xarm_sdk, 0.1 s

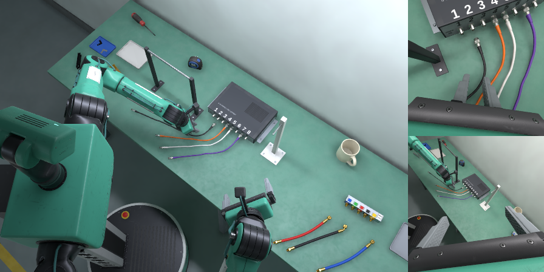R 574 -16 1482, 1 76 -65, 90 28 33, 110. L 375 472 909, 39 16 -91, 34 -94 -2, 26. Camera 516 -323 2478, -6 43 -90, 100 2 -5
right.set_servo_cartesian([573.7, -15.7, 1482.3, 153.3, -43.1, 126.0])
right.set_gripper_position(850)
left.set_servo_cartesian([375.4, 472.0, 908.6, -179.0, -25.1, 19.4])
left.set_gripper_position(198)

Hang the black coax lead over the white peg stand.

right.set_servo_cartesian([573.6, -15.9, 1482.5, 153.2, -43.0, 126.1])
left.set_servo_cartesian([352.8, 470.2, 908.7, -179.5, -24.8, 10.1])
